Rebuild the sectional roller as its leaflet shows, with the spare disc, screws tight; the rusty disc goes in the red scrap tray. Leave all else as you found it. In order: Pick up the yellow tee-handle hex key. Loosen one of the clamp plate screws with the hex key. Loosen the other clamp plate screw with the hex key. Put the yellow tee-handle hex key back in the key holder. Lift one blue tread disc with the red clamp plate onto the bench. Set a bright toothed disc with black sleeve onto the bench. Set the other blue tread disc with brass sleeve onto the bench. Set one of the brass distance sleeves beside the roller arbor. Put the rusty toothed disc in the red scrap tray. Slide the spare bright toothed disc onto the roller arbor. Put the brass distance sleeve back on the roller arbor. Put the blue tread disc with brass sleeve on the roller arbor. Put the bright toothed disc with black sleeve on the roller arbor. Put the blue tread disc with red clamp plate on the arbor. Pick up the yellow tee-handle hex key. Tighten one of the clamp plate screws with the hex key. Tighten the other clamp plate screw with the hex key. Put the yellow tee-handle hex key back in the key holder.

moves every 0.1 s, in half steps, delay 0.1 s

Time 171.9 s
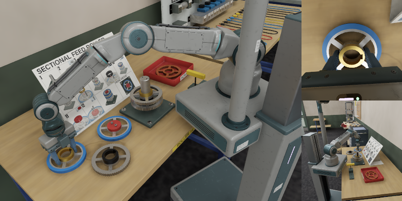C536 R414671403500600500564499577061e488574434

R511420510
R520406518
R532402529
R545410538
R554422549
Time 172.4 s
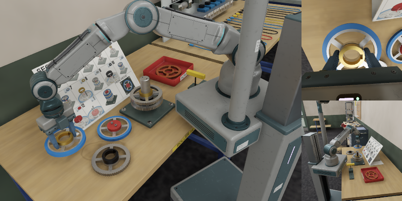C536 R420649408500600500564500577061e495553441

R561432554
R567442559
R570450563
R573460565
R574466567
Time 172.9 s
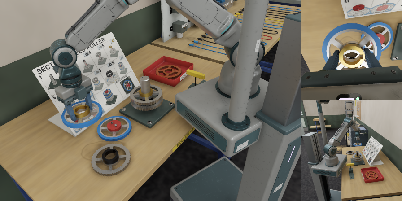C536 R437634423500600500564500577061e511531452

R575470569
R576472570
R578476569
R577476567
R575476569
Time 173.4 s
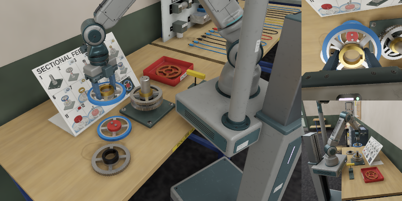C536 R458627441500600500564500577061e530516459

R575476569
R576478570
R575480569
R573492565
R566508560500500500500
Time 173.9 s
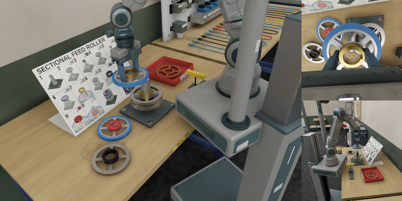C536 R479621459500600500564500577061e550508461

R545526543
R523534521
R508524505
R503508501
hold
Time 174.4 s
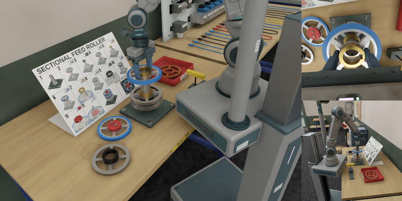C536 R488628467500600500564500577061e551508462

hold
R498506501
R497516499
R500520500
R500522500
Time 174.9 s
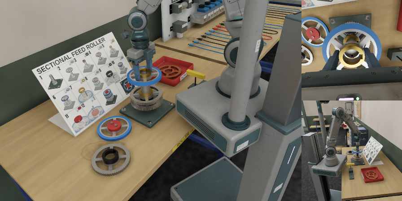C536 R488630467500600500564500577061e548509463

R500522500
R500524500
R500526500
R500530500
R500538500
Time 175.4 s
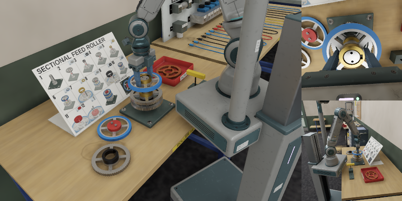C536 R488638467500600500564500577061e542511466

R500540500
R500532500
R500520500
R500510500
hold
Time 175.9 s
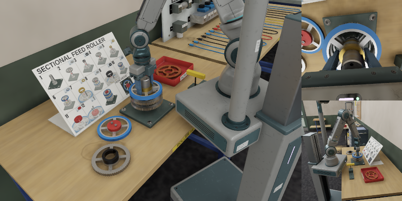C536 R488646467500600500564500577061e536514467

hold
R500504500500500500513
hold
hold
hold
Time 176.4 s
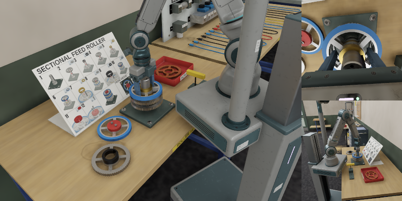C536 R487647467500600500564500577074e536515467

R503486501
R500464500
R500438500
R500414500
R496406490
